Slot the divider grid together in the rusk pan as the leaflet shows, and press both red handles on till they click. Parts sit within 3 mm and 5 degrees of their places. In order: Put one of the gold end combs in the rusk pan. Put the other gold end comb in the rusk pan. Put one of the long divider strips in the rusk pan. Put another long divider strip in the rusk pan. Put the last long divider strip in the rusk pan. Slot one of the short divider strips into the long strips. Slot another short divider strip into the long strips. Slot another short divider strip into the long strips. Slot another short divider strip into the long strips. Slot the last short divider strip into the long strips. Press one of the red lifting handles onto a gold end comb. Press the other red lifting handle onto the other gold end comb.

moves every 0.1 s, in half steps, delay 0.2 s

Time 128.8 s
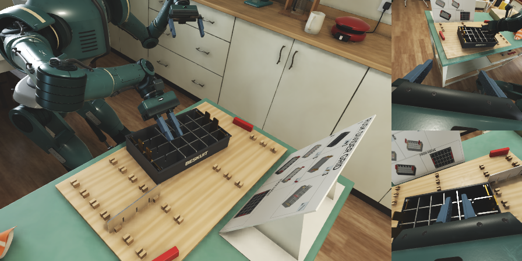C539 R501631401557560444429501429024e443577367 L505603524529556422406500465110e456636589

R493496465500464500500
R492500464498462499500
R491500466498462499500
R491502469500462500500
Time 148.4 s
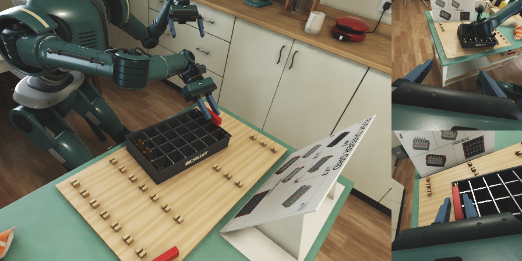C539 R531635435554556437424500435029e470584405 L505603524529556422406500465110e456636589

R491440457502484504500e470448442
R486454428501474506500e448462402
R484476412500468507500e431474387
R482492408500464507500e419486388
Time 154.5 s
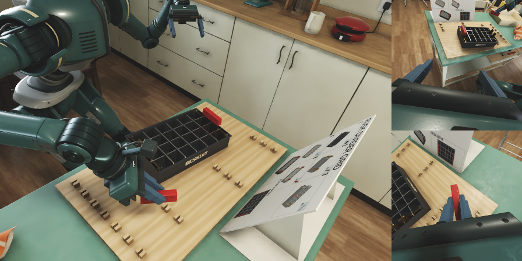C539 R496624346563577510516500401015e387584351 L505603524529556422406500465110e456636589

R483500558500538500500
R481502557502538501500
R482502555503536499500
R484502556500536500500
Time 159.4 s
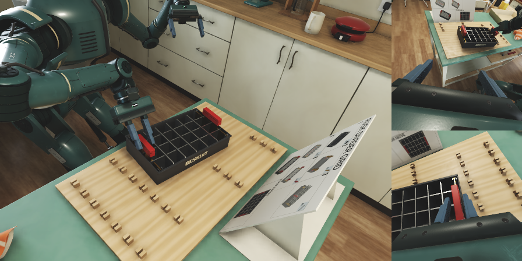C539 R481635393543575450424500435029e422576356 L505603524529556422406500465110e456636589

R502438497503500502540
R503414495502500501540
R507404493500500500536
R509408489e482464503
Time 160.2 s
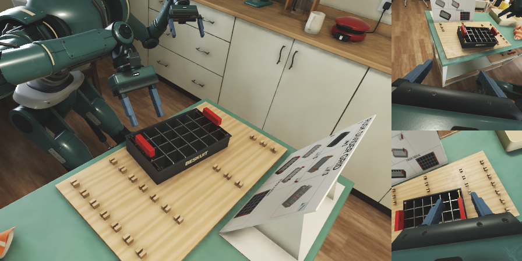C539 R483609390542577452424501435070e416567356 L505603524529556422406500465110e456636589

R501494498
hold
hold
hold
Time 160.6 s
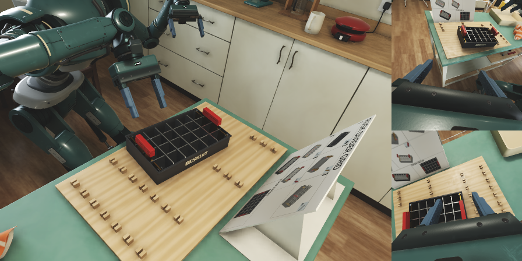C539 R484603390542577452424500435070e415565356 L505603524529556422406500465110e456636589

hold
hold
hold
hold
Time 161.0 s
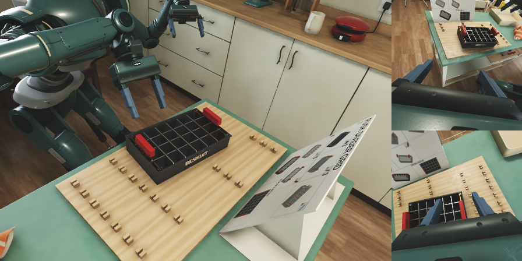C539 R484603389542576451424500435070e415565356 L505603524529556422406500465110e456636589

hold
hold
hold
hold
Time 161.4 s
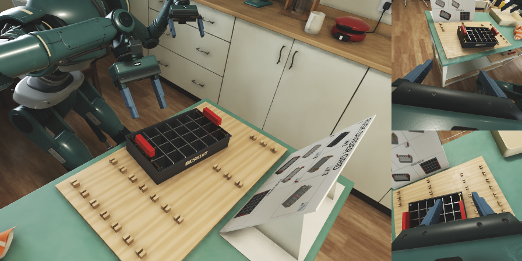C539 R484603389542576451424500435070e415565356 L505603524529556422406500465110e456636589

done
